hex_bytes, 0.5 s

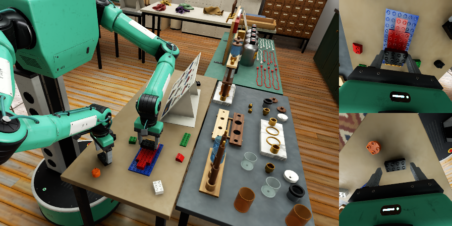R -225 714 650, -1 100 0, -68 0 74, 82. L -39 681 692, 1 100 1, -96 1 29, 62. Base. Camera 1475, 5 59 81, 100 -8 0

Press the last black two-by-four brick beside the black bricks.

7F77F98E28008008004047ED8108BF7E383680084F800800800
